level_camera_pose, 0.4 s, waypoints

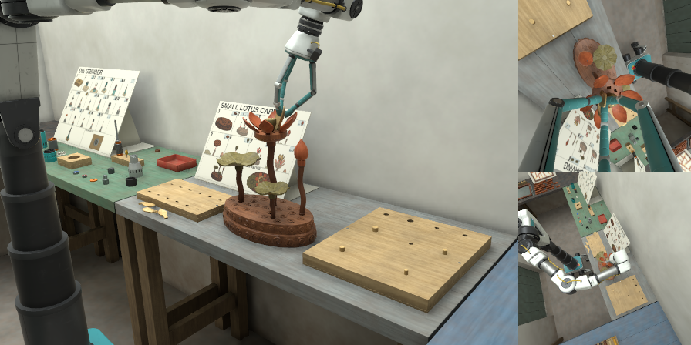R 49 224 1187, -33 94 9, -92 -34 21, 1, tips 0 -13 198, 4 1 199, -4 1 200. Base. Camera 543, -1 31 95, 100 4 0
R512556547467594509408466521001t500500500i500500500m500500500 B500500500

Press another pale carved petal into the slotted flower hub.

R512555547467594509408466520012t500511496i482490491m519490491
